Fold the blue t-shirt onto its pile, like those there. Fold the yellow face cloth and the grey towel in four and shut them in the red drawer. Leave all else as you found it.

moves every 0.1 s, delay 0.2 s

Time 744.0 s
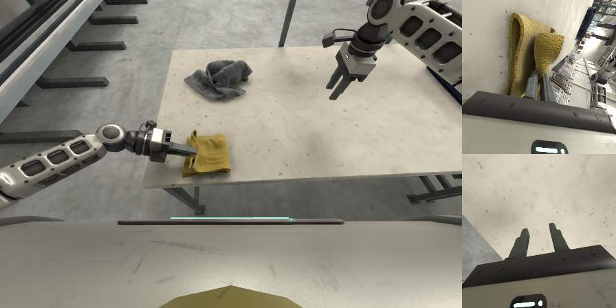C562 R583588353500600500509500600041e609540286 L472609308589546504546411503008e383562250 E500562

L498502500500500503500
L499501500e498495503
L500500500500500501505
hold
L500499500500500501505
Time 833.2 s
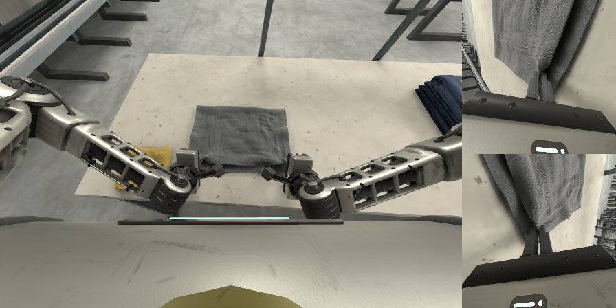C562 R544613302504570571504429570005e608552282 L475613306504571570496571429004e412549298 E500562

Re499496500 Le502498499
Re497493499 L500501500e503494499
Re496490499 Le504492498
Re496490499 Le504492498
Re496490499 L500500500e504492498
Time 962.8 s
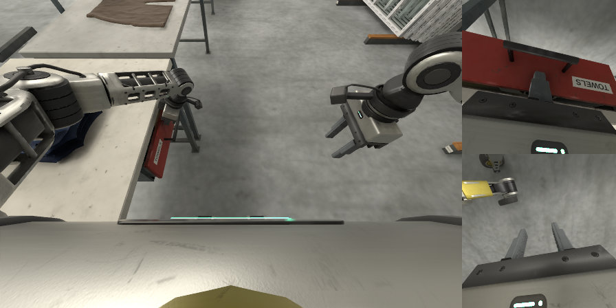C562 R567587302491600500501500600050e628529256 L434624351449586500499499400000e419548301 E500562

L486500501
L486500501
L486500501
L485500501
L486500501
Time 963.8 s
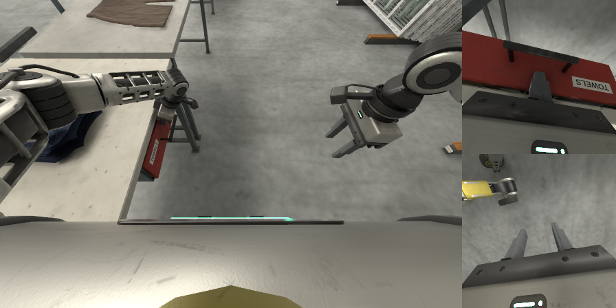C562 R567587302491600500501500600050e628529256 L431624351449586500499499400000e416548300 E500562

L484499501
L482499501
L481499501
L479499501
L478499501
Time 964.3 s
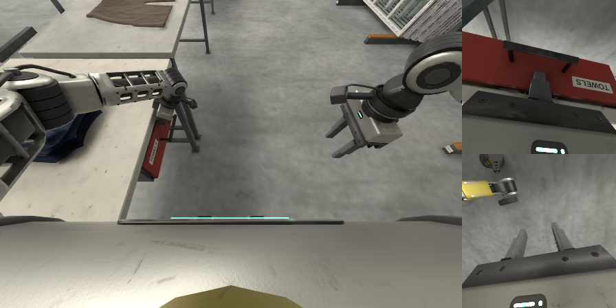C562 R567587302491600500501500600050e628529256 L430624351450587500498499400000e415548300 E500562

L499501500500500500500
hold
hold
hold
R501500500 L499500500
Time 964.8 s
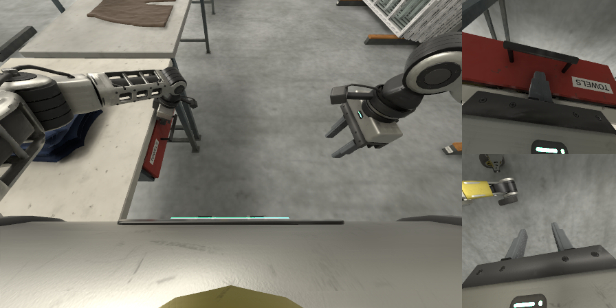C562 R567587302491600500501500600050e628529256 L431624351452587500498499400000e415548300 E500562

hold
L500499500
L504496500
L510491500
L514489500500500499500
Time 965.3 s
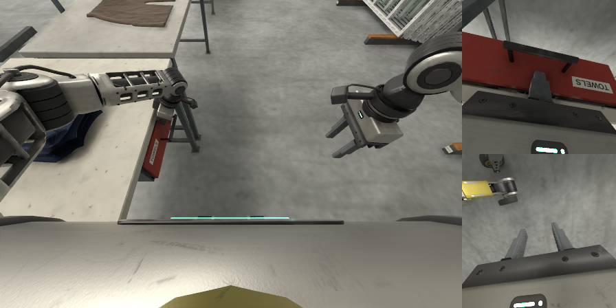C562 R568587302491600500501500600050e628529256 L431623351450587500498499400000e416548300 E500562

R499500500 L512488499500499499500
L511488499501499499500
L512487499
L512487499500499499500
L511487499500499499510
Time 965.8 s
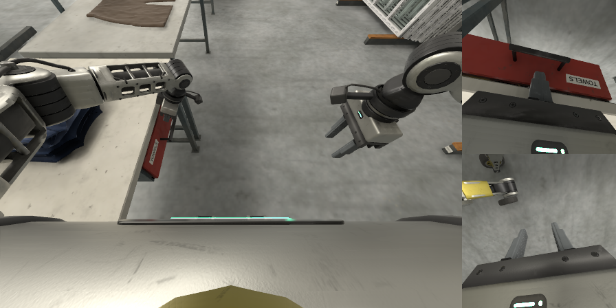C562 R567587302491600500501500600050e628529256 L438617350452587501499500400000e417545301 E500562

L512487498500500497508
L512486497500500495503
L511486496500500495500
L511486494500500495508
L512486492500500494500
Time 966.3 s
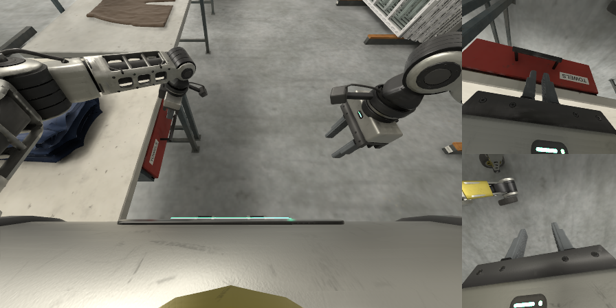C562 R567587302491600500501500600050e628529256 L444609349457590500500500400014e416543302 E500562

L512485491500500494507e493491499
L512485490499500495500
L512485488499500495507
L511484486500500495500
L511483485500500494507
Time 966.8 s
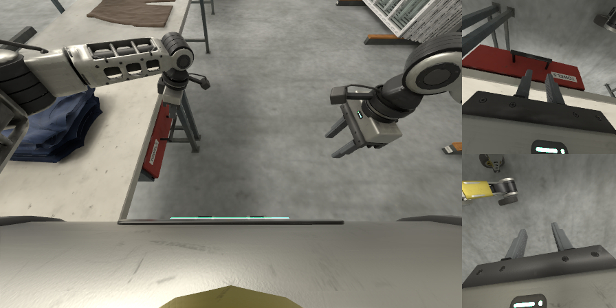C562 R567587302491600500501500600050e628529256 L451602344466594500499500400035e412539301 E500562

L511483484500500494500
L511483483499499495507
L511483482499500495500
L511483481500500495507
L511482479500500495500
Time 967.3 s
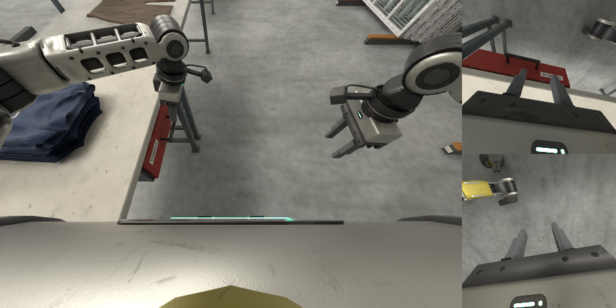C562 R567587302491600500501500600050e628529256 L457592335476597500500500400049e408537299 E500562

L511481479500500494507
L510481478500500494500e491489496
L510481477499500495507e491482497
L510481476499500495500e493486497
L510482477499500495500e494490497
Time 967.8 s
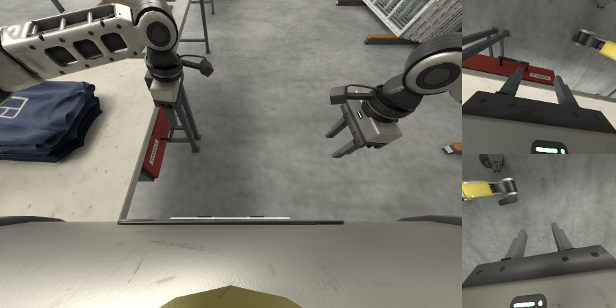C562 R567587302491600500501500600050e628529256 L462582324486599500499500400070e403532297 E500562

L506488485e496496498
L502495495500500499500
hold
hold
hold
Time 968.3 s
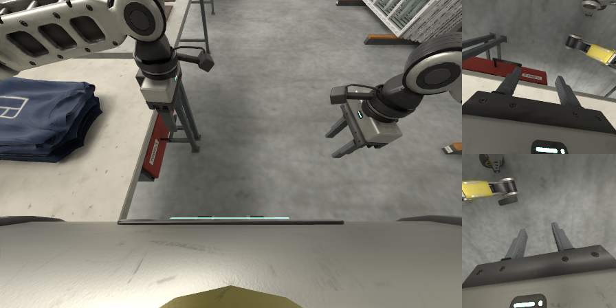C562 R567587302491600500501500600050e628529256 L465577317490600500499500400070e402530296 E500562

hold
hold
hold
hold
hold
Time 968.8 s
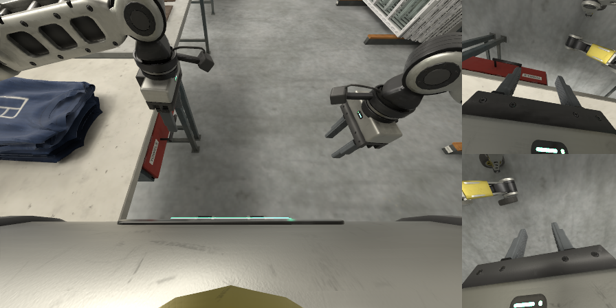C562 R567587302491600500501500600050e628529256 L465577317490600500499500400070e402530296 E500562

hold
hold
hold
hold
hold
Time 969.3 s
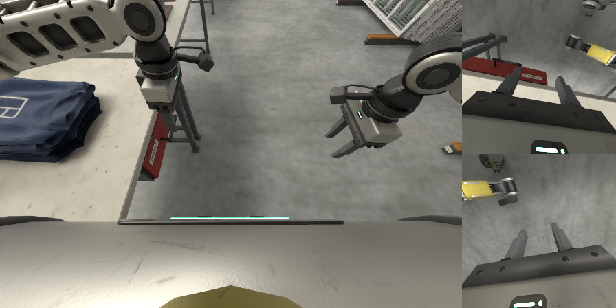C562 R567587302491600500501500600050e628529256 L465577317490600500499500400070e402530296 E500562

done
